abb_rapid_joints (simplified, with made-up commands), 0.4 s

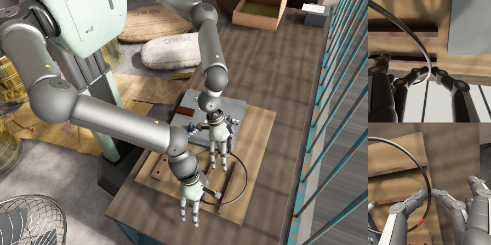R joints 92 25 -125 66 -47 9 -136, 694 -228 97, 21 7 -98, 7 -100 -5, 2, tips 0 -11 145, 23 78 144, 0 8 147, -23 81 144. L joints 71 7 -87 63 -62 -34 50, 679 -14 96, 41 -5 -91, -6 99 -8, 2, tips 0 11 145, 23 -81 144, 0 -9 146, -23 -81 144. Torso joints 851. Base. Camera 877 -510 929, -39 49 -78, 82 57 -6
T_ROB_R: MoveAbsJ [92.4,25.2,-125.2,66.4,-47.1,8.7,-136.5], v10, fine, tool0;
T_ROB_R: g_MoveTo 1.7;
T_ROB_R: Set_thumb [0.0,-11.0,144.7];
T_ROB_R: Set_index [23.0,77.9,144.5];
T_ROB_R: Set_middle [0.0,8.4,146.8];
T_ROB_R: Set_ring [-23.0,81.3,144.0];
T_ROB_L: MoveAbsJ [71.4,7.0,-87.2,62.9,-61.8,-33.9,50.2], v10, fine, tool0;
T_ROB_L: g_MoveTo 1.8;
T_ROB_L: Set_thumb [0.0,10.9,145.2];
T_ROB_L: Set_index [23.0,-80.7,144.2];
T_ROB_L: Set_middle [0.0,-8.7,146.5];
T_ROB_L: Set_ring [-23.0,-80.7,144.2];
Set_torso [851.1];
Set_base [0.0,0.0,0.0];

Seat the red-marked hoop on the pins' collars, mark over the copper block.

T_ROB_R: MoveAbsJ [95.7,27.4,-120.8,82.0,-53.4,-0.4,-120.4], v200, fine, tool0;
T_ROB_R: g_MoveTo 0.0;
T_ROB_R: Set_thumb [0.0,-5.0,141.8];
T_ROB_R: Set_index [23.0,77.6,144.6];
T_ROB_R: Set_middle [0.0,-2.3,142.0];
T_ROB_R: Set_ring [-23.0,81.0,144.2];
T_ROB_L: MoveAbsJ [73.8,18.4,-87.5,78.5,-64.1,-31.2,48.4], v200, fine, tool0;
T_ROB_L: g_MoveTo 0.0;
T_ROB_L: Set_thumb [0.0,4.6,142.6];
T_ROB_L: Set_index [23.0,-78.7,144.2];
T_ROB_L: Set_middle [0.0,0.3,143.5];
T_ROB_L: Set_ring [-23.0,-78.7,144.2];
Set_torso [849.5];
Set_base [-0.1,0.0,0.0];
